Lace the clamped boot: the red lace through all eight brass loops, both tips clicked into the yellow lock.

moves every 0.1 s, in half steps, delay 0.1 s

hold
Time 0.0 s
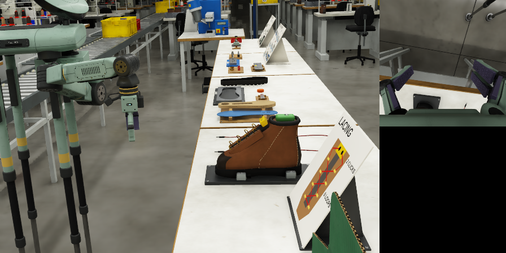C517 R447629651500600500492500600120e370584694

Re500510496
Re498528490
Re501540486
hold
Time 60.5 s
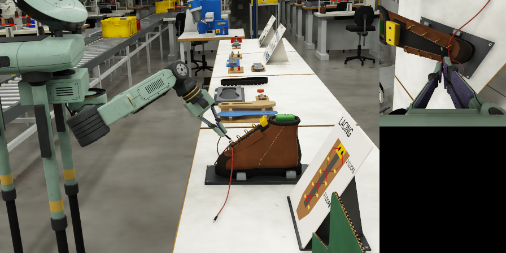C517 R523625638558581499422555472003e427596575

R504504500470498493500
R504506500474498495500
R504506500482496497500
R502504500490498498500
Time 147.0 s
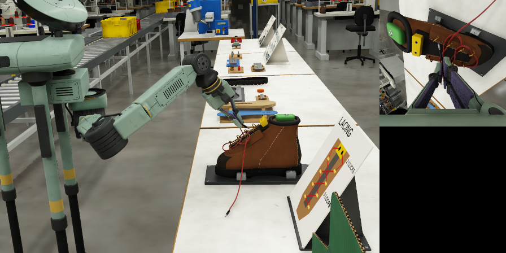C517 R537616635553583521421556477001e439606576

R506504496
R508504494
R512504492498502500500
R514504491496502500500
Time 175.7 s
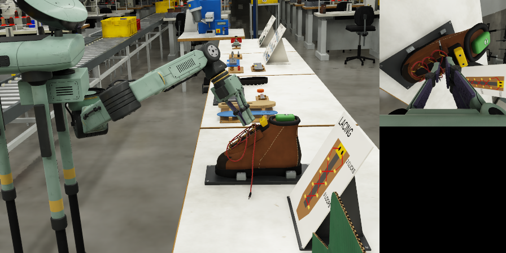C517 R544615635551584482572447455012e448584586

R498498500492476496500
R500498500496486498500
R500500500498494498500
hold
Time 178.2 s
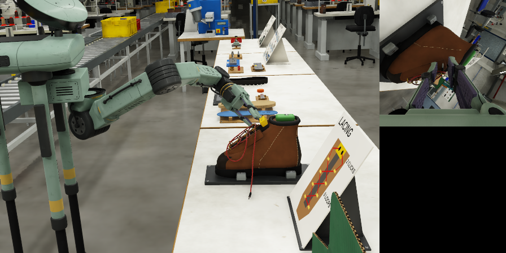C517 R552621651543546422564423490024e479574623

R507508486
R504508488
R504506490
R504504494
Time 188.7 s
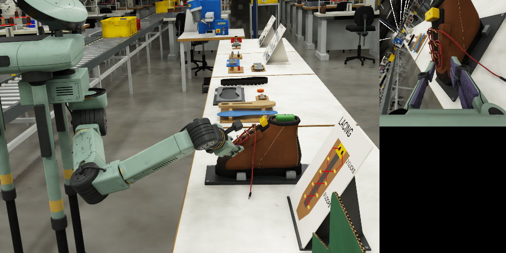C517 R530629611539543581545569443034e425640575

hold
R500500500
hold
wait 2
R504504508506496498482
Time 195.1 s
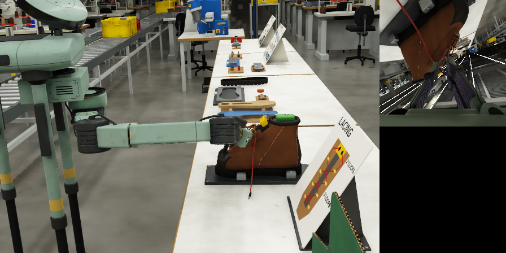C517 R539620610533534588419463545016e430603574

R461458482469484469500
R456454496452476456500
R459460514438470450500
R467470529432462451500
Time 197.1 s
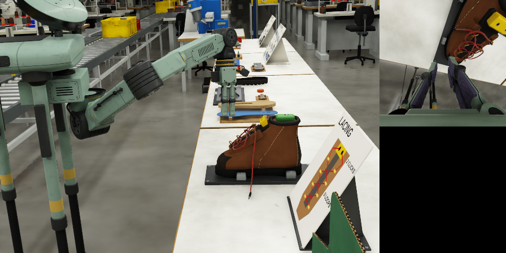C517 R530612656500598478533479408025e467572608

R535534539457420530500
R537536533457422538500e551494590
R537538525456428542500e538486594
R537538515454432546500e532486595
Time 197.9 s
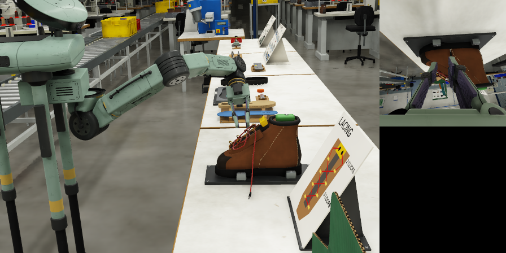C517 R545628666503565424600493497025e486572645

R531546467460492506500e522530553
R525538467466498501500e519528539
R515526477478500499500e513522523
R507518484488500498500e506512510
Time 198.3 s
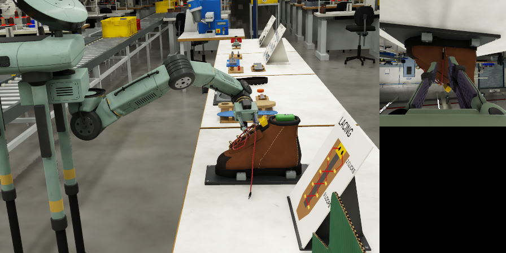C517 R552637661505540408600501506025e491578657

R504510490
R502506496498500500500
hold
R500502498
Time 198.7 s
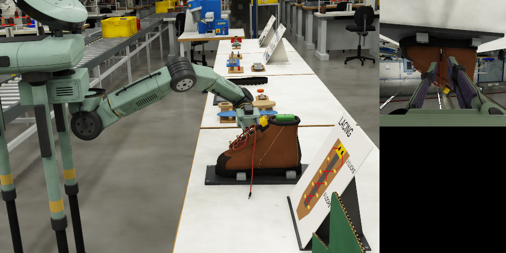C517 R553639659505534406600501506025e492580659

hold
hold
hold
R492484510514500499500
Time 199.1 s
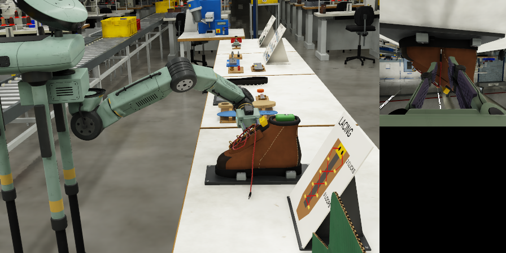C517 R553639659505534406600501506024e492580659

R481464521532502495500
R467444525549510486500e464448437
R457434522561518478500e462462400
R450428508565530468500e455474378
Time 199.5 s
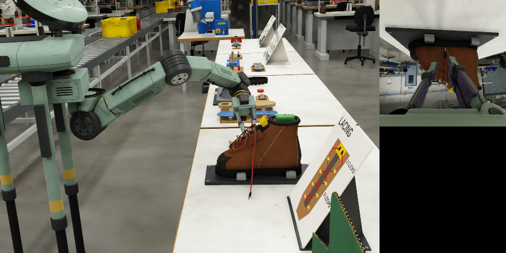C517 R548631663505557418600494501025e487573652

R448430492565542462500e447482376
R447438478566550460500e435488373
R447444468565554462500e429508365
R448450458565556462500e417524361
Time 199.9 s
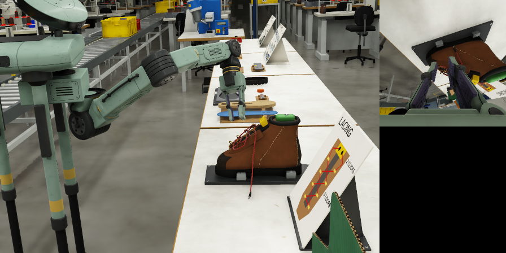C517 R537617661505587452591475466024e476568626

R452454448563556462500e401530366
R454462438557558464500
R457468430553564466500
R463480423541568466500
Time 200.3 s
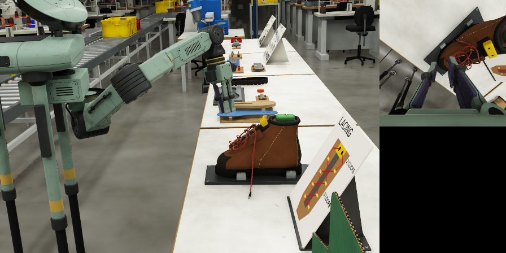C517 R527608650519598489561480424025e457573598

R467490413531576463500e393550424
R475506411529578463500e406566434
R487522413531578465500e410564447
R503536424529570467500e419556461
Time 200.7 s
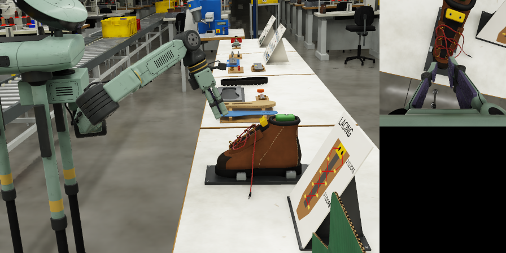C517 R522607632541591497508493401025e434583581

R512548438529560469500e433558469
R520556457523540475500e451542482
R523558471513522484500e470528489
R521546483504510492500
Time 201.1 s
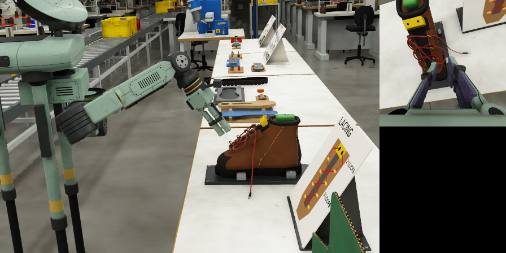C517 R525617620557582495472514405025e420594574

R516532493502504498500
R510518498
R504510498500500500500
hold
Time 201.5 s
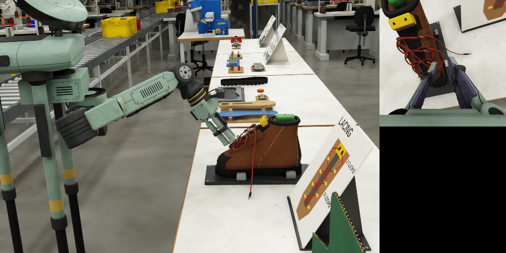C517 R528623619558581495469516406025e419597573

hold
R500500500
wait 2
R506508500500500500491
R514518499
R520526499
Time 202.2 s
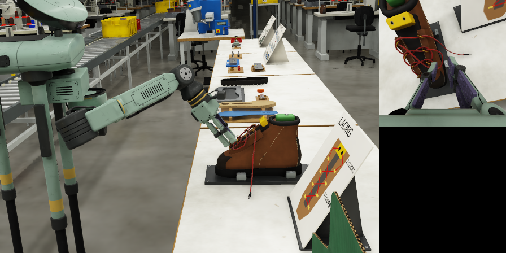C517 R529625618559581495469516406023e420598573

R522528499
R520524499
R516520499
R512516498
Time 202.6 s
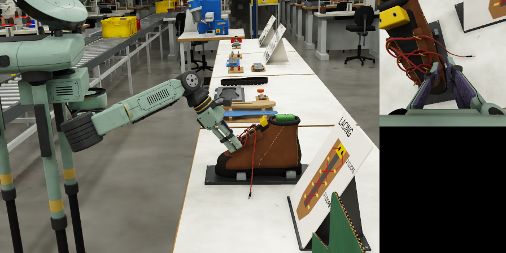C517 R533630618558581495469516406016e423600573

R508512498
hold
hold
hold
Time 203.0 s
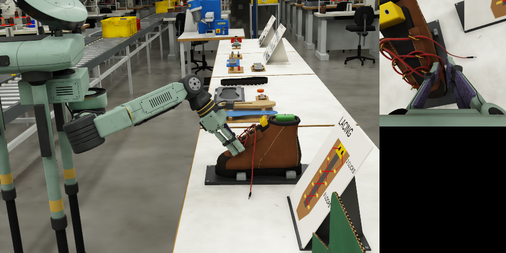C517 R534632618558581495469516406015e424601573

R500500500500500500485
hold
hold
hold
hold
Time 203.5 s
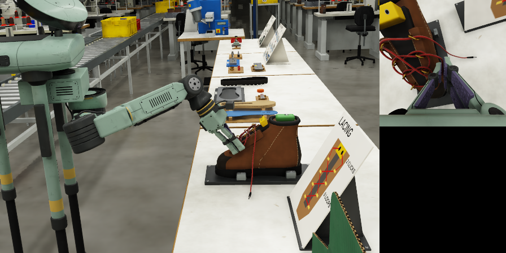C517 R534632618558581495469516406003e424601573

hold
hold
hold
hold
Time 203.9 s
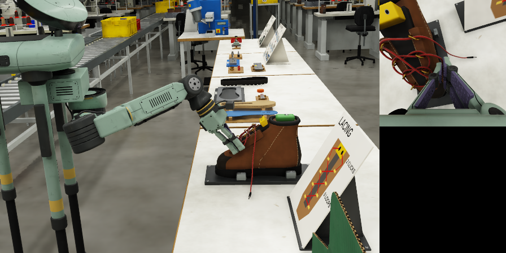C517 R534632618558581495469516406001e424601573

hold
R496496500
R494490500498498500500
R490484500496494500500
R488480498494492500500
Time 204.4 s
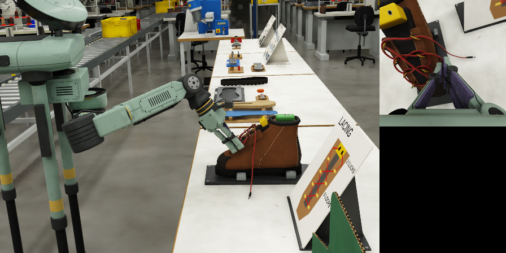C517 R534631618559581495470515406001e424601573

R492478494488484502500
R498478490482476503500
R506478488478468503500
R511482486476466503500
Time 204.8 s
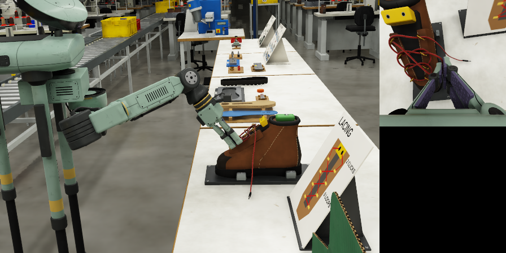C517 R532626616558581494483505402001e422599573

R510486488480472501500
R506492494486480501500
R502496496
R502498498496498500500
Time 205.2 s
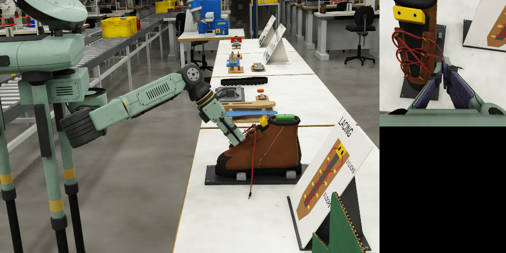C517 R534624615559581495502492400001e423597574

hold
R500500502500500500500
hold
hold
R504506498
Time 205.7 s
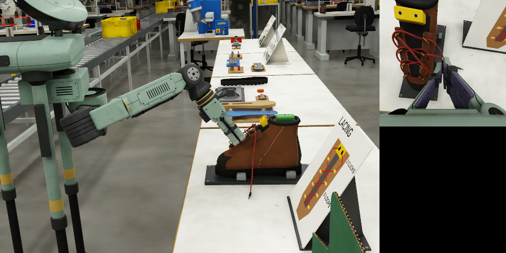C517 R534623615559581494502492400001e423597574

R510514496498498500500
R516522497498496500500
R518524499
R516524501504506500500
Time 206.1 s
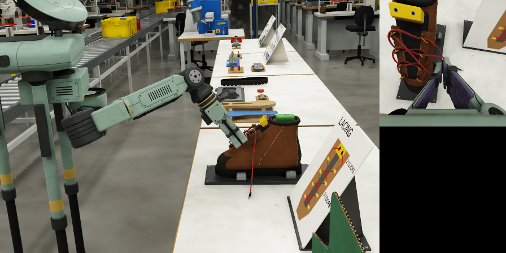C517 R537627614559581495503491400001e425599574

R510520502508514498500
R504516504510516498500
R500514504510514498500
R500508502508508500500
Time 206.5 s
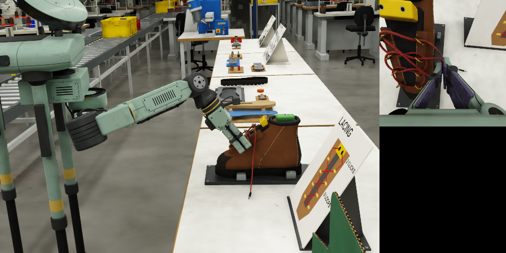C517 R539630614559581494496496400001e426600574

hold
hold
hold
R498502504504506498500
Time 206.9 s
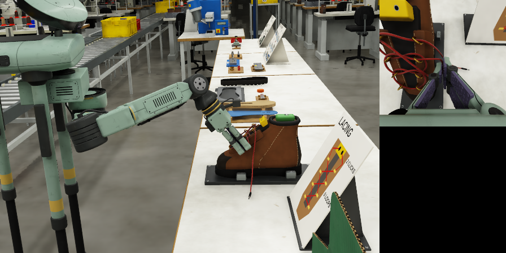C517 R539631615558581495492499400001e426601574

R496502508508514498500
R494502508510516498500
R494502506510514498512
R496502504508510500500
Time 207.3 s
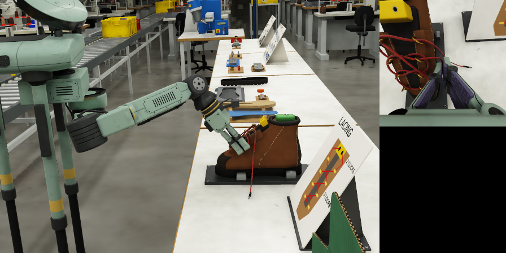C517 R538632616559581494485504401001e426601574

hold
R500500500500500500500
R500500500
R498496500
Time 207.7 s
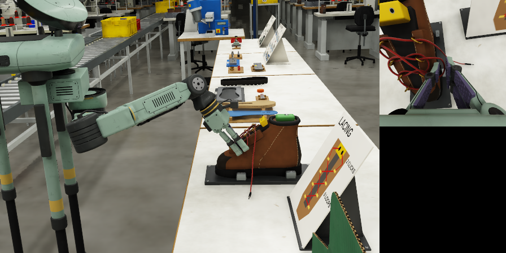C517 R537632616559581494481507402013e426601574

R494492502
R488484502
R484478501
R482474503
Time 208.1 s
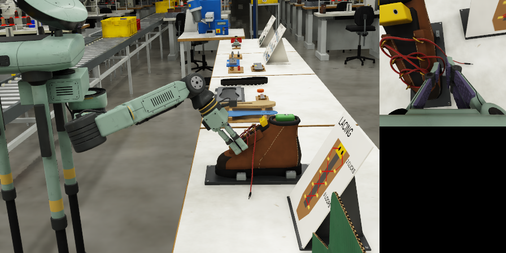C517 R536630617559581494481507402013e425600574

R482476503
R486480501
R490486500
hold
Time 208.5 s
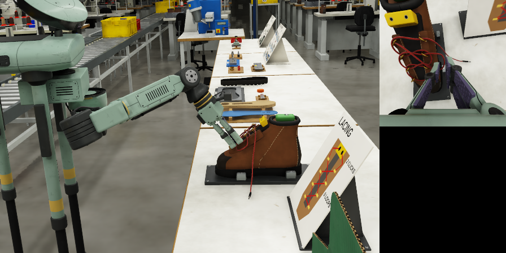C517 R532625617559581494481507402013e422598574

hold
hold
R490482508498496504511
R477462515494490510500
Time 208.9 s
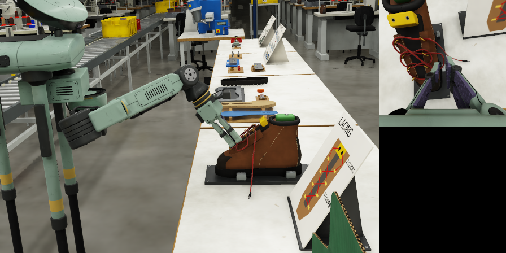C517 R532624617558581494481507402013e422598574

R467442527485474519500
R462436543477454529500
R470446559473438537500
R481464571473430539500
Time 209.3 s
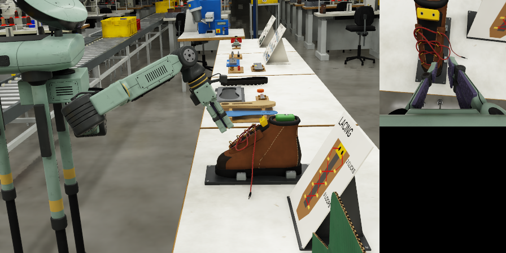C517 R524613624546588496505493400024e424589577

R495480582474424539500
R507496588478422539500
R519512589478424539500
R527524589473428537500
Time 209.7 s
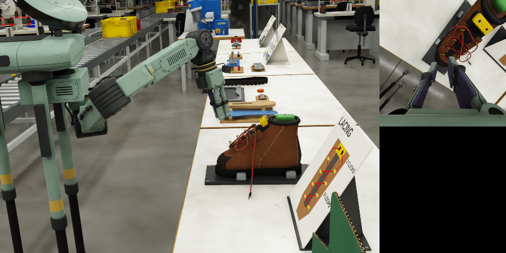C517 R524609641522598498559485420024e442580585

R535534581461434535500
R539540570447440530500
R546546558439442526500
R550550550435444524500
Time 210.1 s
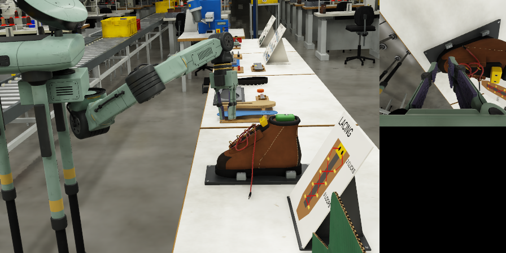C517 R531617657504596472591485461024e466575605

R553556536437448526500
R551558522437452530500e564502618
R548558506443460528500e544500606
R542552494451470524500e533504589
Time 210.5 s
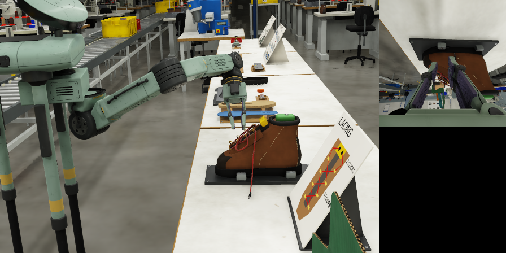C517 R541628664503574433600497502024e483575630

R535546481457484516500e527512571
R531546471460492508500e524518559
R527544465464498501500e520522547
R523540463468502497500e519526537
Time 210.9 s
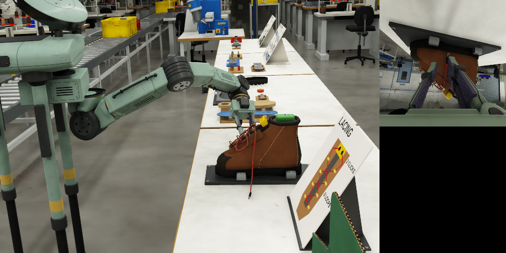C517 R549639659504548412599511510024e490578650

R515530469476502495500e513520523
R509520478486500497500e508514512
R505510486492500498500e504506506
R502506492
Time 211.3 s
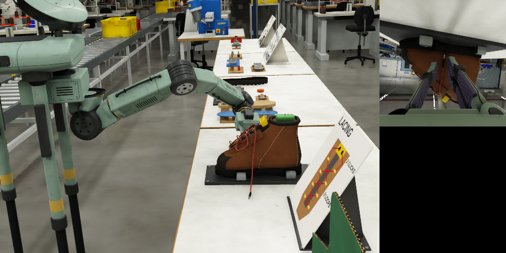C517 R551643655504536407599510508024e492582654

hold
R500502498500500500500
hold
hold
R500504492496502494490
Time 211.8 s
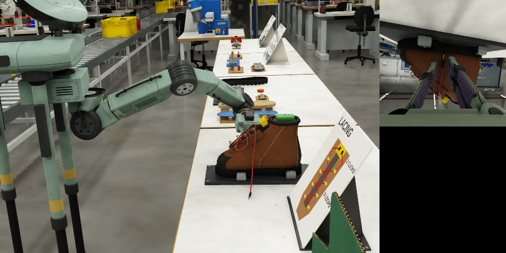C517 R552643654504535407599509508024e492582654

R501508484492504490500
R501512480490504488500
R501512480490504488493
R501508482
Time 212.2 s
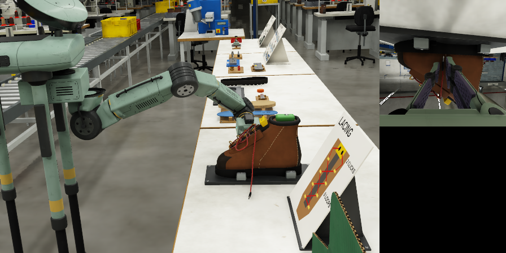C517 R552645651504530405600502505013e493583654

R501504486
R500502488
R498504490
R500502494
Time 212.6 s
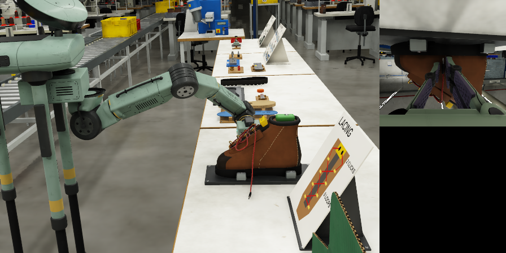C517 R552646648504529404600501504013e493584652

R500502496
R500500498
R500500498500500500488
hold
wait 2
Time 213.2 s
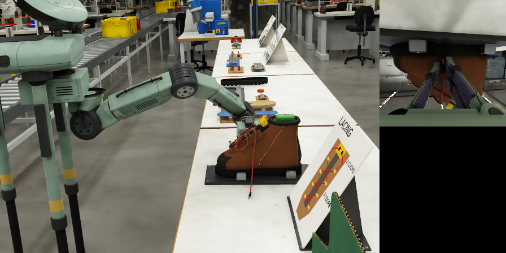C517 R552647647504529404600501504013e493584652

hold
R498500498
hold
hold
